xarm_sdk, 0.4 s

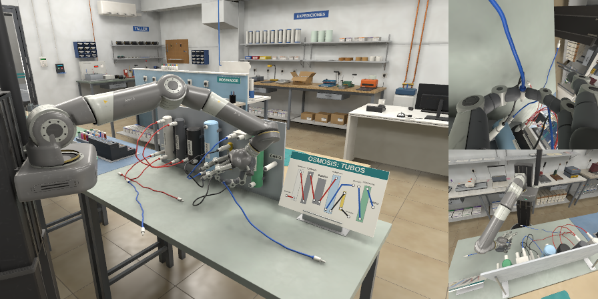R 628 72 145, -56 31 -77, -81 -1 59, 6, tips 0 -17 157, 30 95 176, 0 13 160, -30 95 176. Base. Camera 224 -1013 670, 34 89 -31, 93 -36 -1
arm.set_servo_cartesian([628.3, 71.9, 145.0, 142.5, 14.9, -100.7])
arm.set_gripper_position(35)
arm.move_thumb(0.0, -16.8, 157.3)
arm.move_index(30.3, 94.9, 175.9)
arm.move_middle(0.0, 12.7, 160.3)
arm.move_ring(-30.3, 95.1, 176.2)
base.move(0.0, 0.0, 0.0)

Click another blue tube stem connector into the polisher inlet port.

arm.set_servo_cartesian([668.2, 76.5, 137.3, 146.5, 16.2, -123.4])
arm.set_gripper_position(0)
arm.move_thumb(0.0, 4.8, 143.2)
arm.move_index(30.3, 94.3, 176.3)
arm.move_middle(0.0, -21.5, 133.1)
arm.move_ring(-30.3, 95.2, 176.1)
